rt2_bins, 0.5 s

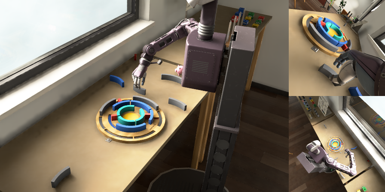R 384 -192 854, 0 0 -100, 30 95 0, 28, tips 12 19 105, 20 60 105, 5 59 105, -9 34 55, -18 32 50. Base. Camera -62 1299 1847, 22 -79 -56, -96 -29 3

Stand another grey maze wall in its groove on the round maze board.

0 127 129 110 126 130 124 218 128 135 128 128 120 128 128 121 128 128 128 128 128 128 128 128 128 128
